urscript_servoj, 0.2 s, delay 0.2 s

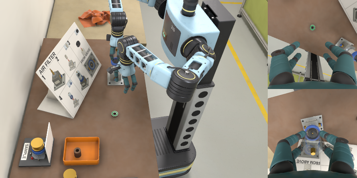R joints 98 41 -97 126 -86 85 -165, 354 -96 167, -1 0 -100, 36 93 0, 33, tips 19 -24 130, 19 25 130, -19 24 130, -19 -23 130. L joints 114 52 -107 127 -77 83 -2, 370 155 205, 0 0 -100, 27 -96 0, 65, tips 19 41 131, 19 -40 131, -19 -40 131, -19 40 131. Torso joints 746. Base. Camera 629 1024 1109, -23 -66 -72, -96 25 8
servoj([1.7063, 0.7156, -1.6885, 2.1948, -1.5010, 1.4881, -2.8756]) # right
rq_move(180) # right
set_thumb([0.019, -0.024, 0.130]) # right
set_index([0.019, 0.025, 0.130]) # right
set_middle([-0.019, 0.024, 0.130]) # right
set_ring([-0.019, -0.023, 0.130]) # right
servoj([1.9909, 0.9042, -1.8615, 2.2127, -1.3389, 1.4540, -0.0354]) # left
rq_move(106) # left
set_thumb([0.019, 0.041, 0.131]) # left
set_index([0.019, -0.040, 0.131]) # left
set_middle([-0.019, -0.040, 0.131]) # left
set_ring([-0.019, 0.040, 0.131]) # left
set_torso([0.746])
set_base([0.000, 0.000, 0.0000])

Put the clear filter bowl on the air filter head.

servoj([1.6281, 0.7062, -1.7579, 2.1887, -1.6213, 1.4218, -2.8648]) # right
rq_move(213) # right
set_thumb([0.018, -0.002, 0.121]) # right
set_index([0.020, -0.010, 0.113]) # right
set_middle([-0.019, -0.009, 0.114]) # right
set_ring([-0.019, 0.009, 0.114]) # right
set_index([0.019, -0.041, 0.131]) # left
set_middle([-0.019, -0.041, 0.131]) # left
set_ring([-0.019, 0.041, 0.131]) # left
